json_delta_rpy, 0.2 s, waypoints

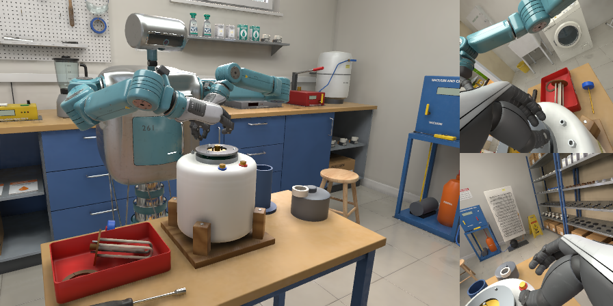R 596 -5 1091, -58 58 -57, 71 71 0, 36, tips 15 21 124, 24 72 125, 6 72 125. L 412 49 1028, -5 -5 -100, -45 89 -2, 15, tips 16 -32 124, 24 -62 125, 6 -63 125. Base. Camera 1330 -410 1243, -82 51 -26, 52 85 3

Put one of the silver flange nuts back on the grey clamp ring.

{"right": {"position": {"x": 0.1, "y": 0.3, "z": -0.4}, "grip": 0.37, "thumb": {"thumb_x": 0.1, "thumb_y": 0.0, "thumb_z": 0.0}, "index": {"index_x": 0.0, "index_y": -0.2, "index_z": 0.0}, "middle": {"middle_x": 0.0, "middle_y": 0.1, "middle_z": 0.0}}, "left": {"position": {"x": -12.5, "y": -10.7, "z": -23.0}, "rotation": {"roll": 2.3, "pitch": -2.8, "yaw": -2.6}, "grip": 0.18, "thumb": {"thumb_x": -0.9, "thumb_y": 1.6, "thumb_z": 1.1}, "index": {"index_x": 0.0, "index_y": -2.1, "index_z": 0.5}, "middle": {"middle_x": 0.0, "middle_y": -0.3, "middle_z": 1.0}}}
